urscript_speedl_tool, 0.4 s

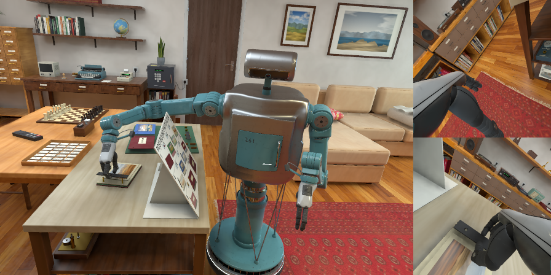R -356 552 943, 13 99 -1, -12 1 -99, 9, tips 17 30 107, 18 63 109, 6 44 64. L 399 628 843, 4 99 16, 26 -17 95, 96, tips 15 12 123, 21 -106 124, 4 -106 125. Base. Camera 1388, 2 36 93, 100 -6 0

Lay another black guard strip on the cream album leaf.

speedl(in_tool([0.010, 0.013, 0.010, -0.01, 0.04, -0.01]), a=5) # right
rq_move(255) # right
set_thumb([0.000, 0.000, 0.000]) # right
set_index([0.000, 0.000, 0.000]) # right
set_middle([0.000, 0.000, 0.000]) # right
speedl(in_tool([0.000, 0.000, 0.000, 0.00, 0.00, 0.00]), a=5) # left
rq_move(0) # left
set_thumb([0.000, 0.000, 0.000]) # left
set_index([0.000, 0.000, 0.000]) # left
set_middle([0.000, 0.000, 0.000]) # left
set_base([0.000, 0.000, 0.000])
